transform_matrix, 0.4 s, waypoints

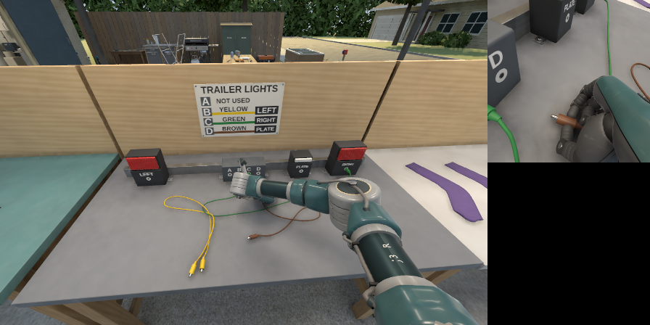R 674 -128 -3, 40 5 -91, 9 -100 -1, 2, tips 18 34 106, 18 58 108, 7 44 68, -9 40 61, -21 39 55. Base. Camera 141 -9 591, 79 -6 -60, -8 -100 0
matrix: 0.911 0.093 0.402 0.674 0.080 -0.996 0.050 -0.128 0.404 -0.013 -0.914 -0.003; gripper: 0.002; thumb: 0.018 0.034 0.106; index: 0.018 0.058 0.108; middle: 0.007 0.044 0.068; ring: -0.009 0.040 0.061; little: -0.021 0.039 0.055
base: 0.000 0.000 0.000

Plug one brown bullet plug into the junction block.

matrix: 0.917 0.055 0.395 0.677 -0.006 -0.988 0.153 -0.128 0.399 -0.143 -0.906 0.046; gripper: 0.000; thumb: 0.018 0.040 0.103; index: 0.019 0.051 0.104; middle: 0.007 0.044 0.064; ring: -0.010 0.041 0.057; little: -0.021 0.040 0.053
